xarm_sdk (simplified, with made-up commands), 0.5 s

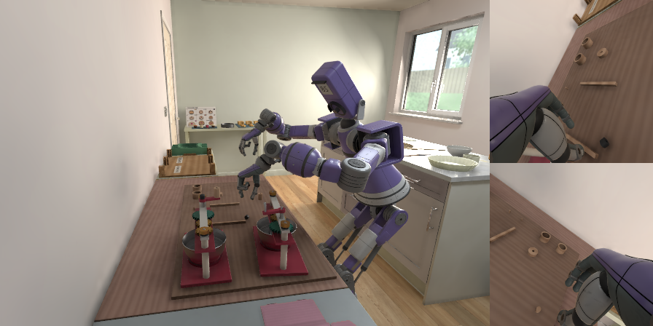R 531 -222 192, 0 1 -100, 100 0 0, 38, tips 15 20 124, 24 73 125, 6 73 126, -10 40 66. L 618 185 118, 13 20 -97, -81 58 1, 17, tips 15 -24 124, 15 -69 125, 6 -44 75, -10 -40 66. Base. Camera 800 1172 542, -17 -95 -28, -99 17 0
right.set_servo_cartesian([531.5, -221.8, 192.5, 179.9, -0.3, 90.1])
right.set_gripper_position(334)
right.move_thumb(14.9, 20.5, 124.1)
right.move_index(24.2, 73.4, 125.5)
right.move_middle(6.2, 73.1, 125.5)
right.move_ring(-9.9, 40.4, 65.6)
left.set_servo_cartesian([617.9, 185.0, 117.8, 179.4, 14.0, -125.7])
left.set_gripper_position(148)
left.move_thumb(14.7, -24.4, 124.3)
left.move_index(15.3, -68.6, 125.3)
left.move_middle(6.4, -43.6, 74.6)
left.move_ring(-10.3, -40.2, 66.1)
base.move(0.0, 0.0, 0.0)

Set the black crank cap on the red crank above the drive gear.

right.set_servo_cartesian([531.4, -221.7, 192.5, 179.9, -0.3, 90.1])
right.set_gripper_position(335)
right.move_thumb(14.7, 20.9, 124.9)
right.move_middle(6.3, 73.0, 125.6)
right.move_ring(-9.9, 40.6, 65.0)
left.set_servo_cartesian([618.2, 182.6, 59.0, 179.5, 14.1, -125.7])
left.set_gripper_position(150)
left.move_thumb(14.6, -24.5, 124.3)
left.move_index(15.2, -69.0, 125.3)
left.move_middle(6.4, -43.5, 74.7)
left.move_ring(-10.3, -40.2, 66.2)
base.move(0.2, 0.2, 0.0)
